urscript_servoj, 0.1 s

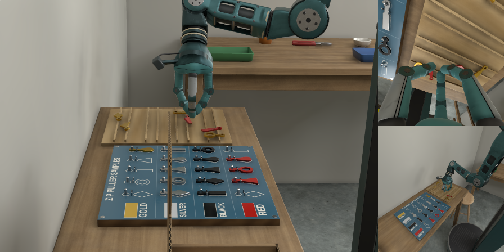R joints 13 3 97 41 -103 91, 394 2 864, 0 1 -100, -9 -100 -1, 9, tips 0 -22 153, 7 4 152, -7 4 152. Torso joints 787. Base. Camera 461 1393 1302, -4 -94 -33, -100 4 2
servoj([0.2270, 0.0507, 1.6979, 0.7233, -1.7943, 1.5848])
rq_move(240)
set_thumb([0.000, -0.022, 0.153])
set_index([0.007, 0.004, 0.152])
set_middle([-0.007, 0.004, 0.152])
set_torso([0.787])
set_base([0.000, 0.000, 0.0000])

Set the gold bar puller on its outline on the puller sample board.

servoj([0.3891, 0.1186, 1.6120, 0.7059, -1.8818, 1.4538])
rq_move(244)
set_index([0.006, 0.003, 0.151])
set_middle([-0.005, 0.003, 0.151])
set_base([0.000, 0.000, -0.0003])
